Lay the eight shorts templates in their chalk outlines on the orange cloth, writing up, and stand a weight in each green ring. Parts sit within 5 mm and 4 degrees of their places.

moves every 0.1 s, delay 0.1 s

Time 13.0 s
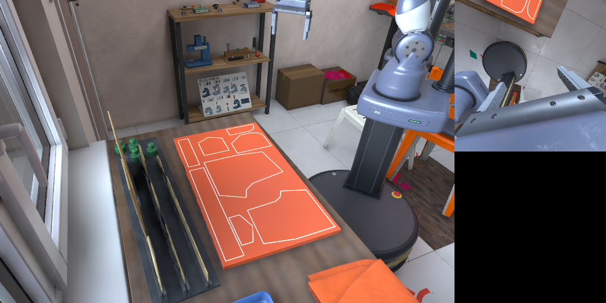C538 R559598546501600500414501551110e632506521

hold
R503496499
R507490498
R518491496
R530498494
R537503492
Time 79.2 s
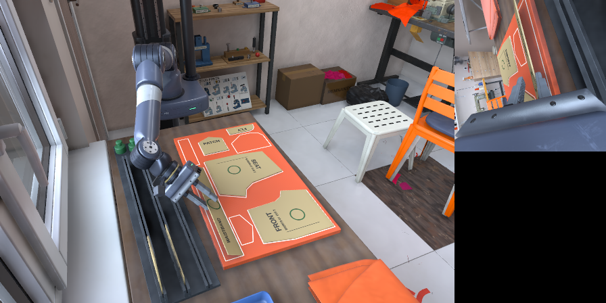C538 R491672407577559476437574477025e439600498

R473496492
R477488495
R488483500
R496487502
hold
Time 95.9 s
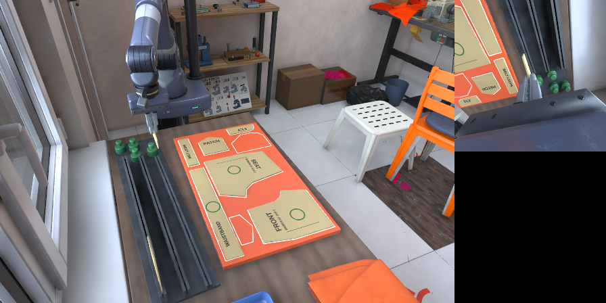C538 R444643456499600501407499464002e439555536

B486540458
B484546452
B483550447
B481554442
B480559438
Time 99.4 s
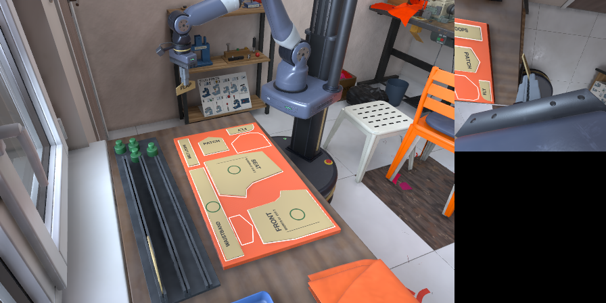C538 R462642538501600501431499572002e535555570

B514562468
B515566466
B515569464
B515568464
B516569464
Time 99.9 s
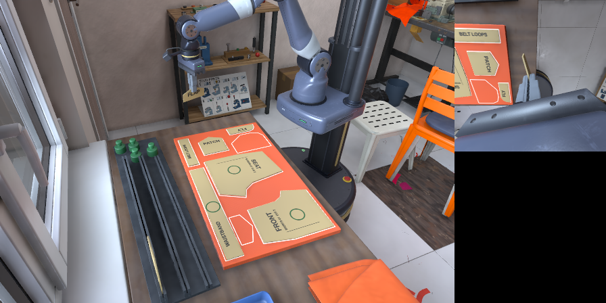C538 R470642524501600501440499580002e545555551

B515567465
B515567465
B514564467
B513559470
B511554472
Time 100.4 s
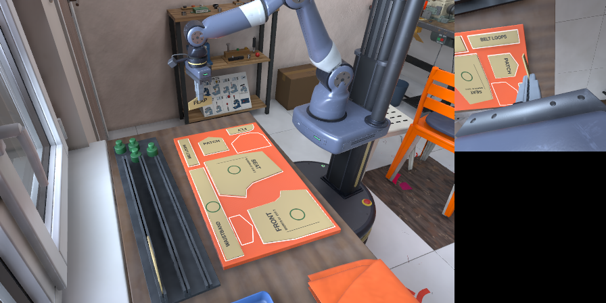C538 R478642506501600501452499588002e556555519

B510547475
B508541478
B507534483
B505527487
B504519490
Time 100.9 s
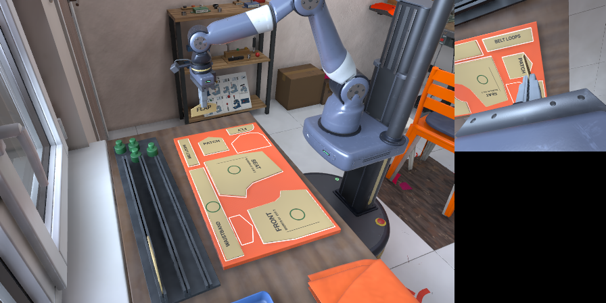C538 R481642496501600501459499591002e560555506

B502510494
hold
hold
hold
hold
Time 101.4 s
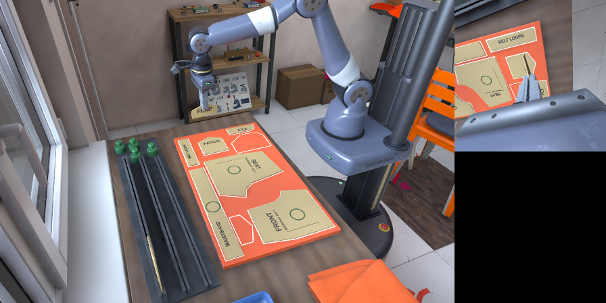C538 R482642494501600501460499592002e561555502

R501496499502494501500
R502493498505486501500
R504492493509478501500
R505494488511473502500
R506495483512469502500
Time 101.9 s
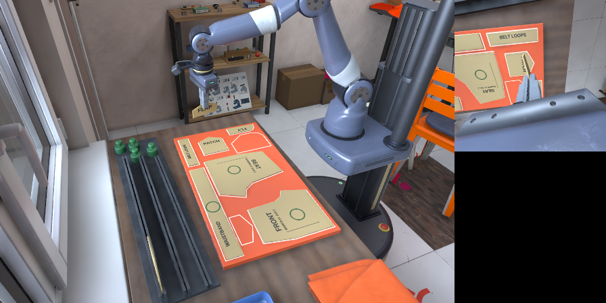C538 R482640492499600508444493582002e562554500

R508497479513466501500
R509499476513466500500
R509500474513466500500
R508501474513466500500
R509503472514466499500
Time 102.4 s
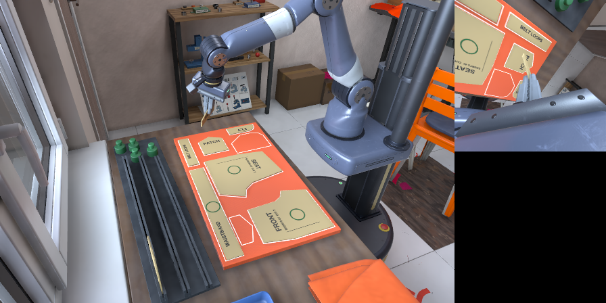C538 R487639479484595528406477524002e570551490

R509504471514467499500
R509504471514467499500
R509504471514467498500
R509504470514467498500
R509505469515467498500
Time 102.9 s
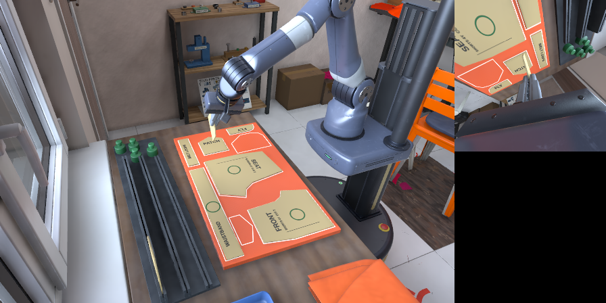C538 R491641465467587536409480464002e574551483

R509506469515467498500
R509507469515468498500
R509507468516467498500
R510507468517467498500
R509507468516468498500
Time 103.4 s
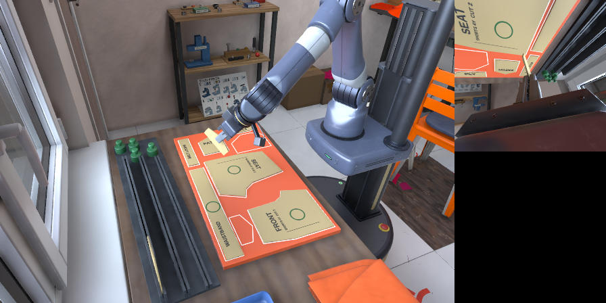C538 R496645447447578534448502415002e578552476

R509507467517469499500
R510508468517469499500
R510509468518468499500
R509508468517468500500
R510509467518469500500
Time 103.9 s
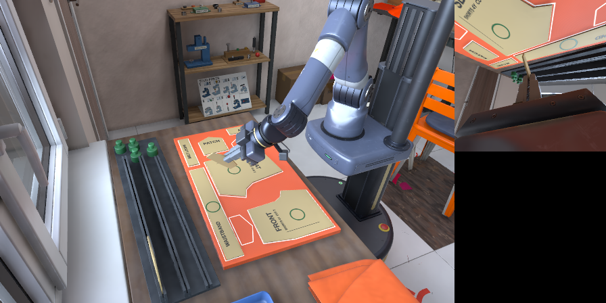C538 R502650428431569520510537408002e582555467

R510510468518469500500
R510510468518469501500
R510510469518469502500
R510511469519469502500
R510511470519469502500
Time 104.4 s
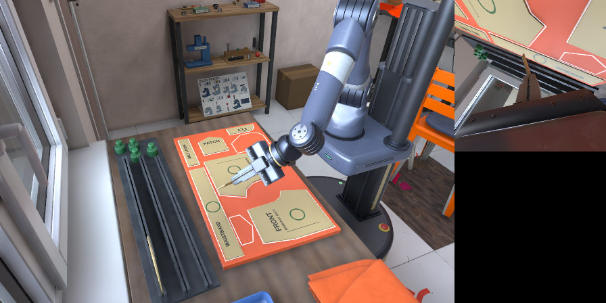C538 R507656410423564500554565446002e584558460

R510512471518469503500
R509513473518470504500
R509514476517471504500
R508513479515474504500
R506513485511481503500
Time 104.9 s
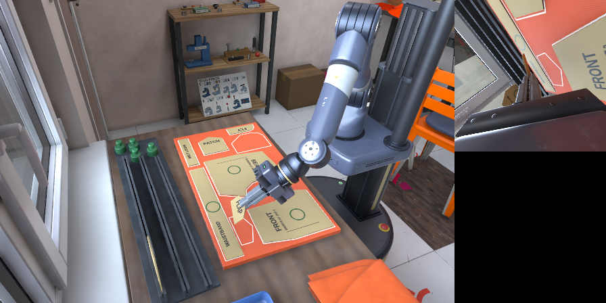C538 R512663395425562479563577505002e583562455

R504512491506489502500
R501507497
R500502500501499500500
R500499501
hold
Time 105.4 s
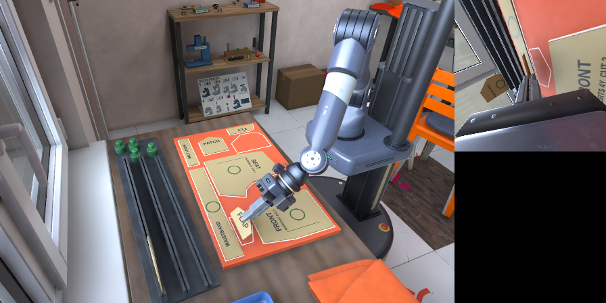C538 R514668391427563473559578521002e582564452

hold
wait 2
R499498502
hold
R500499501
hold
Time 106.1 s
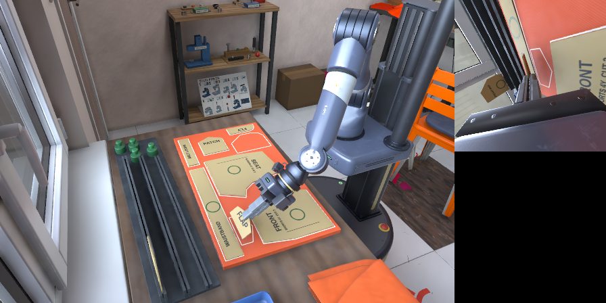C538 R513667391427563474559578521002e582564453

hold
R500506501
R500511501500499500500
R500511501
R500507501500500500520
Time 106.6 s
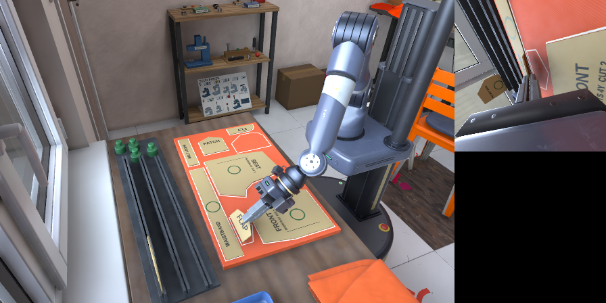C538 R513671391427563473559578522002e581566451

R500503501
hold
hold
R503499502
R515498506
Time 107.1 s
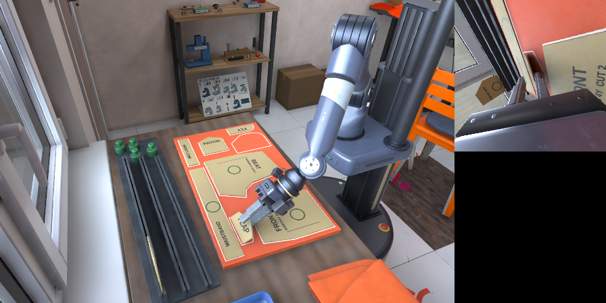C538 R513672391427563473559578522022e581567450

R526495510
R522488509
R511483505
R504487502
R502495501500500499500
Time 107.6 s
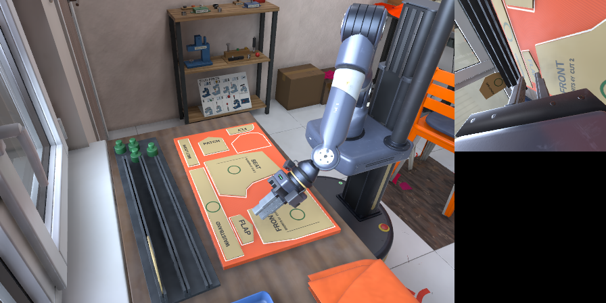C538 R522667394427563473559578522022e587561454

hold
hold
R500496501495504499540
R500493501489509497540
R499490499483514495540
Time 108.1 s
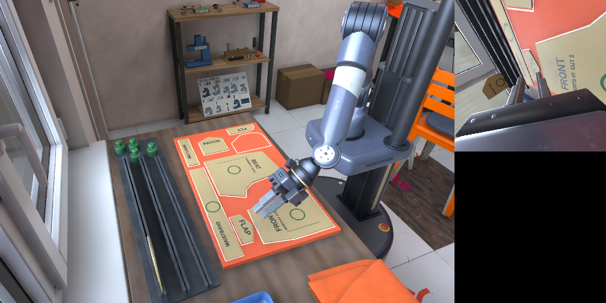C538 R522666394427563473561578515030e587560455

R497489497479517493540
R494489496475520492540
R492490495473521492540
R491491493473521492540
R490491493473522491539
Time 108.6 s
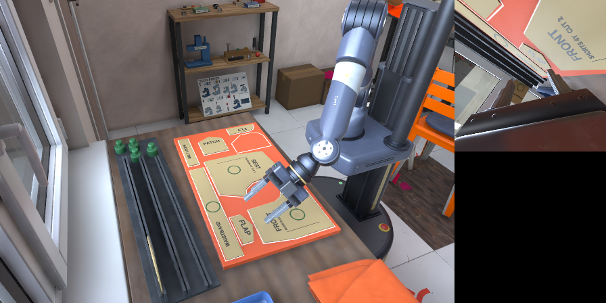C538 R519660391426561472567560455080e587559456

R488491492473522491500
R488492492473521492500
R487493492473521491500
R487493491472521491500
R486493491472521491500
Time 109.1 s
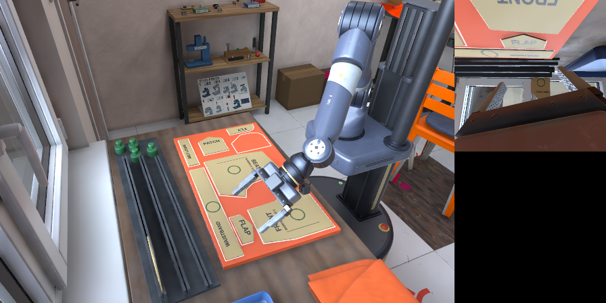C538 R513657387425560471548519415110e585560456

R486493491473520491500
R486494490472520491500
R486495490472520491500
R485494490472520491500
R485494490472520491500
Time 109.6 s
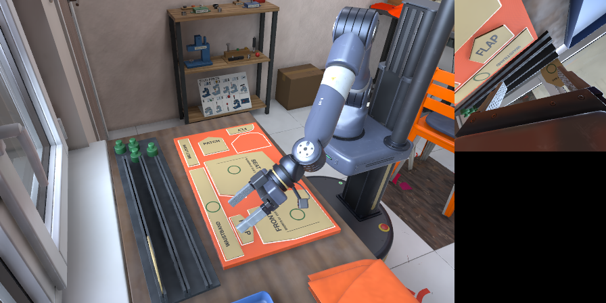C538 R504654380424558470507461408110e581564453

R485495490472520491500
R485495490472520490500
R484496490472519490500
R484496489472519491500
R484496489472520491500
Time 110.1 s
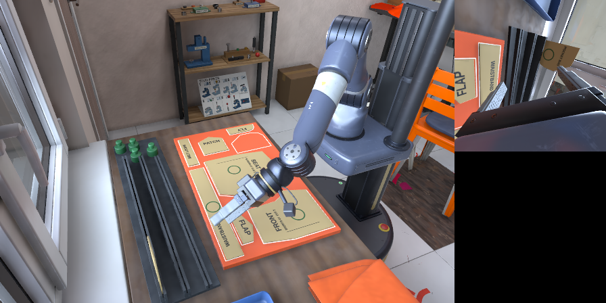C538 R496652374423556469467423445110e577569450

R484496489471520490500
R484497490471519490500
R484496490472518490500
R484497489472518490500
R484497489472518490500
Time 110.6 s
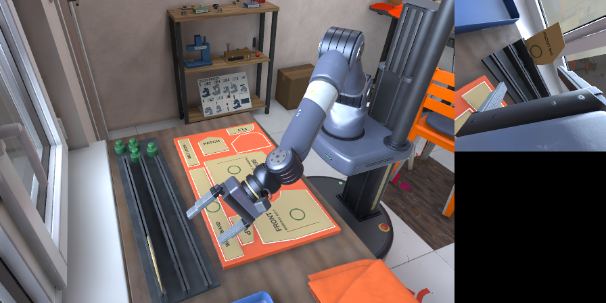C538 R487651368422554468443418500110e573574448

R484498490471519490500
R483498490471519490500
R483499490471518490500
R483500489471518490500
R484501489471518490500
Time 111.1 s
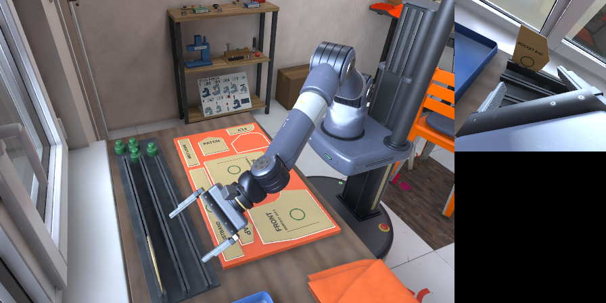C538 R477651361421552467441451564110e568584443

R484502490472517490500
R485502491474515491500
R486503492476514492500
R488505494482510494500
R490506496489506496500
